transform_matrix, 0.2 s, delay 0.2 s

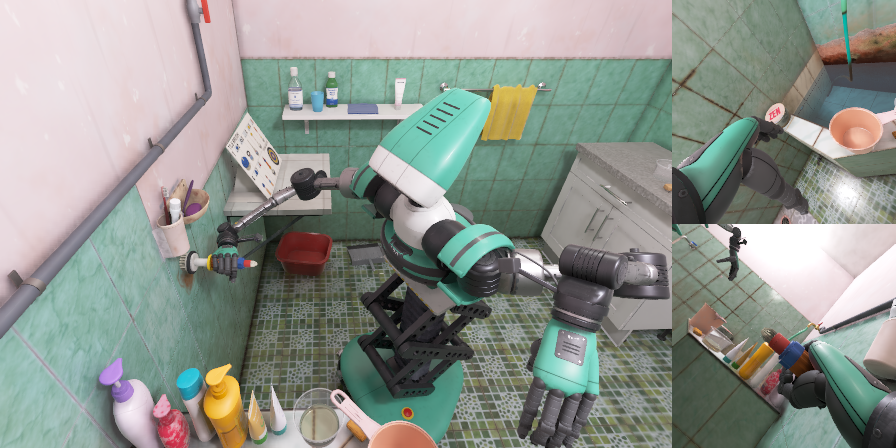R 575 -215 891, 27 78 -56, 4 57 82, 0, tips 19 54 112, 21 45 94, 6 35 72, -9 30 67, -19 29 68. L 241 484 1130, 0 1 -100, -81 -58 0, 96, tips 15 12 123, 21 -106 124, 4 -106 125, -13 -107 122, -28 -104 102. Base. Camera 637 589 1660, -37 -72 -59, -89 46 1
right matrix: -0.962 0.045 0.271 0.575 0.247 0.570 0.783 -0.215 -0.119 0.820 -0.559 0.891; gripper: 0.000; thumb: 0.019 0.054 0.112; index: 0.021 0.045 0.094; middle: 0.006 0.035 0.072; ring: -0.009 0.030 0.067; little: -0.019 0.029 0.068
left matrix: 0.581 -0.814 0.000 0.241 -0.814 -0.581 0.006 0.484 -0.005 -0.003 -1.000 1.130; gripper: 0.096; thumb: 0.015 0.012 0.123; index: 0.021 -0.106 0.124; middle: 0.004 -0.106 0.125; ring: -0.013 -0.107 0.122; little: -0.028 -0.104 0.102
base: 0.000 0.000 0.000

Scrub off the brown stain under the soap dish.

right matrix: -0.969 0.063 0.238 0.583 0.226 0.612 0.758 -0.205 -0.098 0.788 -0.608 0.870; thumb: 0.026 0.083 0.090; index: 0.020 0.032 0.086; middle: 0.006 0.035 0.063; ring: -0.009 0.031 0.064; little: -0.017 0.029 0.067
left matrix: 0.581 -0.814 -0.001 0.242 -0.814 -0.581 0.005 0.484 -0.005 -0.002 -1.000 1.130
base: 0.000 0.000 0.001
